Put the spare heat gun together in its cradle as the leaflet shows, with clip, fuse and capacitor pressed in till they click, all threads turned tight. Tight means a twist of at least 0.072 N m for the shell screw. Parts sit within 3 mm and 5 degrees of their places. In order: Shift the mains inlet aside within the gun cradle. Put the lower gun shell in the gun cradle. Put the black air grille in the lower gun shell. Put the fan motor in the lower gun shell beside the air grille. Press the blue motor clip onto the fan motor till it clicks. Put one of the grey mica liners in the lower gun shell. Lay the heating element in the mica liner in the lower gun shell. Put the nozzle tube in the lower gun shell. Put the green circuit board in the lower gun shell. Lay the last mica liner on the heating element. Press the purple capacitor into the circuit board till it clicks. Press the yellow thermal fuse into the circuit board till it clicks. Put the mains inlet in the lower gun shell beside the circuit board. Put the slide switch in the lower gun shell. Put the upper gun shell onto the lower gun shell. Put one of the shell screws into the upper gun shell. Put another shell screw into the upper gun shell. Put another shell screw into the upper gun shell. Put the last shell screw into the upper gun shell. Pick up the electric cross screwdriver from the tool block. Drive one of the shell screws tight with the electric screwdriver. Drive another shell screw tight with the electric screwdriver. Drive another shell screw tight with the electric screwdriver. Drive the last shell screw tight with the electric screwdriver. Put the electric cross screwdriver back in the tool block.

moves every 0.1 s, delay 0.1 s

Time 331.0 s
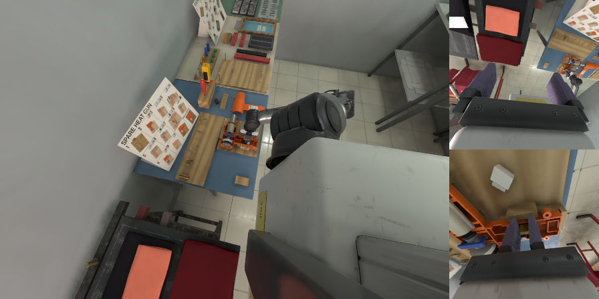C569 R533702347500600495597499478017e603615339 L423551219500600500516500599094e445521141 E420569

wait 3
R500502500
R500505500
R500506500
R500507500
hold
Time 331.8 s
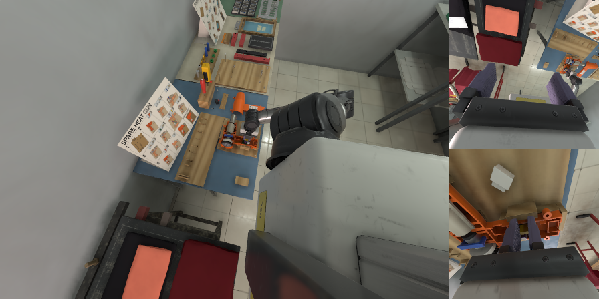C569 R533702347500600494598499478017e603615339 L423551219500600500516500599094e445521141 E420569

hold
R500504500
R500501500
hold
R500500500
hold
